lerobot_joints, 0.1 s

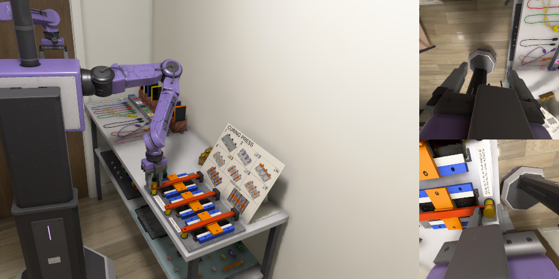R joints 116 74 -77 130 129 -67 -27, -136 -419 52, 0 0 -100, -27 96 0, 38. L joints 142 -13 38 67 12 -90 67, 515 -46 374, 0 0 -100, 0 -100 0, 94. Torso joints 829. Base. Camera -1299 -196 923, 82 -32 -48, -32 -94 9
{"right_j1.pos": 115.6, "right_j2.pos": 74.4, "right_j3.pos": -77.3, "right_j4.pos": 130.2, "right_j5.pos": 129.4, "right_j6.pos": -67.4, "right_j7.pos": -27.4, "right_grip.pos": 40, "left_j1.pos": 142.1, "left_j2.pos": -12.6, "left_j3.pos": 37.5, "left_j4.pos": 67.4, "left_j5.pos": 12.4, "left_j6.pos": -89.9, "left_j7.pos": 67.3, "left_grip.pos": 100, "t1.pos": 829.3, "forward.pos": 0.0, "left.pos": 0.0, "turn_left.pos": 0.0}

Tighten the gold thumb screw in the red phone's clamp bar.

{"right_j1.pos": 111.3, "right_j2.pos": 74.1, "right_j3.pos": -73.6, "right_j4.pos": 130.2, "right_j5.pos": 130.4, "right_j6.pos": -68.8, "right_j7.pos": -64.9, "right_grip.pos": 40, "left_j1.pos": 142.1, "left_j2.pos": -12.6, "left_j3.pos": 37.5, "left_j4.pos": 67.4, "left_j5.pos": 12.4, "left_j6.pos": -89.9, "left_j7.pos": 67.3, "left_grip.pos": 100, "t1.pos": 829.3, "forward.pos": 0.0, "left.pos": 0.0, "turn_left.pos": 0.0}
